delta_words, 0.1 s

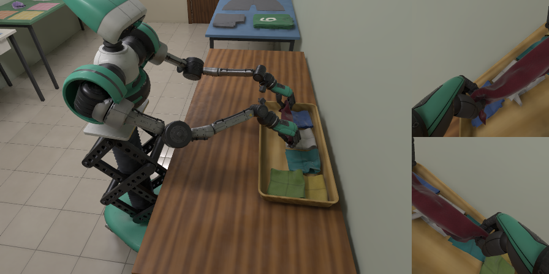R 322 799 863, 21 98 -2, 97 -21 -7, 0, tips 18 46 121, 23 61 125, 4 58 125, -12 53 122, -27 55 109. L 361 801 1107, 20 98 -4, -95 20 22, 0, tips 17 -47 121, 20 -62 126, 4 -57 125, -12 -52 122, -28 -54 109. Base. Camera 1680, -2 66 75, 100 3 0

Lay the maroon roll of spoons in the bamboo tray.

R right 3 down 5 tipaway 0t501519490i498482493m501493497r500500500l500500500 L right 3 down 5 away 1 tipaway 0t501481489i499519493m501507497r500500500l500500500 B500500500
